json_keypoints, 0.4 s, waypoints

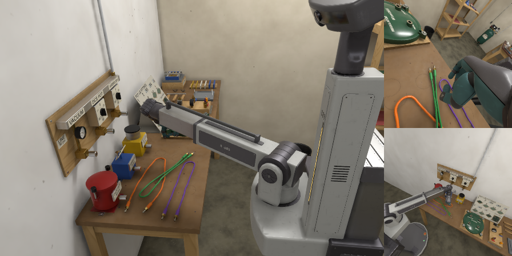R 545 -406 165, 8 -3 -100, -89 -45 -6, 4, tips 17 32 104, 18 64 104, 6 36 87, -9 31 78, -19 32 70. Base. Camera 203 859 925, 16 -86 -48, -99 -15 -6
{"arm": {"points": [536.0, -402.8, 284.9, 555.9, -400.9, 166.0, 534.7, -411.5, 164.6], "thumb": [17.2, 31.5, 104.0], "index": [18.0, 64.2, 104.4], "middle": [6.3, 36.2, 87.3], "ring": [-9.0, 31.1, 78.4], "little": [-18.5, 32.1, 70.3]}, "base": [0.0, 0.0, 0.000]}

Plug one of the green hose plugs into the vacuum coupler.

{"arm": {"points": [503.2, -439.0, 187.5, 524.1, -450.0, 69.2, 500.3, -448.8, 67.3], "thumb": [17.2, 31.5, 104.1], "index": [17.5, 64.5, 104.5], "middle": [6.3, 36.3, 87.5], "ring": [-9.1, 30.8, 77.7], "little": [-17.7, 32.9, 70.6]}, "base": [0.2, 0.0, 0.000]}
